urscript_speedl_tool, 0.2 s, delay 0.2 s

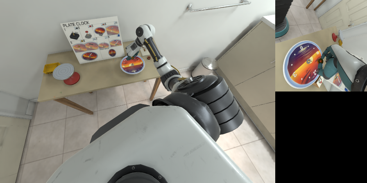R -43 537 536, -12 94 33, -83 9 -56, 9, tips 17 30 107, 18 62 108, 7 45 63, -10 43 56, -22 42 51. Base. Head -35 65. Camera 1505, 0 91 42, 100 0 0

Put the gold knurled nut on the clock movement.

speedl(in_tool([0.018, 0.006, 0.096, -0.14, 0.73, 0.19]), a=5)
rq_move(255)
set_thumb([0.000, 0.000, 0.000])
set_index([0.000, 0.000, 0.000])
set_middle([0.000, 0.000, 0.000])
set_ring([0.000, 0.000, 0.000])
set_little([0.000, 0.000, 0.000])
set_base([0.000, 0.000, 0.00])
set_head([0.00, 0.00])
